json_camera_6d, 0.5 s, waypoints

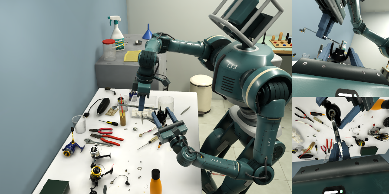R -19 40 1097, -12 87 49, -1 49 -87, 12. L 62 66 1107, -43 -76 49, 90 -31 32, 56. Base. Camera 1609, -2 -87 -49
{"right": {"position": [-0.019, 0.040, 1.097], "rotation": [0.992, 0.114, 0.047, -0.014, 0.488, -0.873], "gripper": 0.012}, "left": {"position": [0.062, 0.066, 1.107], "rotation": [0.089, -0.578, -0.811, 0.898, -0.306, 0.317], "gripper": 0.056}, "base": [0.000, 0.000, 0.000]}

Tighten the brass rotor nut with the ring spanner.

{"right": {"position": [-0.024, 0.040, 1.098], "rotation": [0.993, 0.113, 0.047, -0.014, 0.488, -0.873], "gripper": 0.000}, "left": {"position": [0.062, 0.065, 1.107], "rotation": [0.091, -0.577, -0.812, 0.897, -0.306, 0.318], "gripper": 0.046}, "base": [0.000, 0.000, 0.000]}
